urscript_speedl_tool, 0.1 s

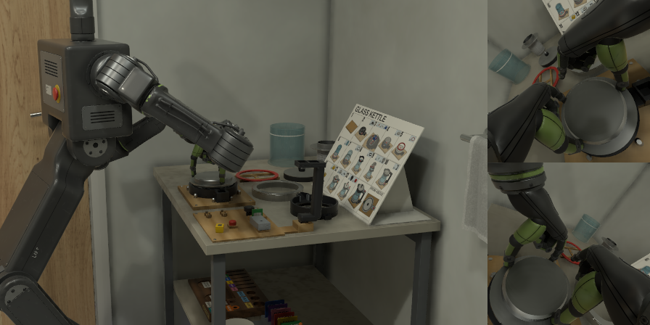R -49 546 2105, -5 94 34, 30 -31 90, 72, tips 12 -13 122, 15 104 124, 6 44 74, -10 40 66, -22 39 59. L -114 563 2148, 1 100 -7, -90 -2 -43, 51, tips 13 -2 124, 13 -92 125, 6 -45 63, -10 -43 56, -22 -42 51. Base. Camera 623, 0 24 97, 100 0 0

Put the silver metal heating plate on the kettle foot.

speedl(in_tool([-0.005, -0.010, 0.015, 0.00, 0.00, 0.00]), a=5) # right
rq_move(74) # right
set_thumb([0.000, 0.000, 0.000]) # right
set_index([0.000, 0.000, 0.000]) # right
set_middle([0.000, 0.000, 0.000]) # right
set_ring([0.000, 0.000, 0.000]) # right
set_little([0.000, 0.000, 0.000]) # right
speedl(in_tool([-0.001, 0.001, 0.024, 0.00, 0.00, 0.00]), a=5) # left
rq_move(158) # left
set_thumb([0.000, 0.000, 0.000]) # left
set_index([0.000, 0.000, 0.000]) # left
set_middle([0.000, -0.005, 0.014]) # left
set_ring([0.000, 0.010, 0.000]) # left
set_little([0.000, 0.000, 0.000]) # left
set_base([0.000, 0.000, 0.00])
